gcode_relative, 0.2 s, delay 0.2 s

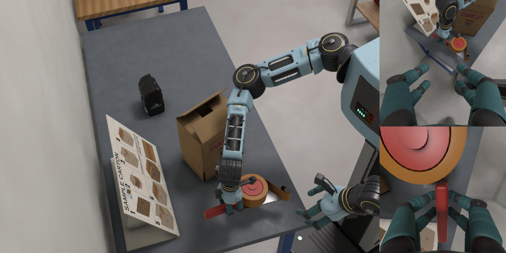R 521 -159 900, 2 0 -100, 17 98 0, 15, tips 19 -17 130, 19 15 131, -19 15 130, -19 -17 130. L 434 88 1178, 21 -53 -82, -93 -37 0, 50, tips 19 33 131, 19 -33 131, -19 -33 131, -19 33 131. Base. Camera 925 421 2192, -28 -57 -77, -85 52 -7

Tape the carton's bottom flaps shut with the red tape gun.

T1 G91 G1 X-0.7 Y-1.0 Z46.6 A0.0 B0.0 C0.0 S0.8
T2 G91 G1 X0.0 Y0.0 Z0.0 A0.0 B0.0 C0.0 S49.8
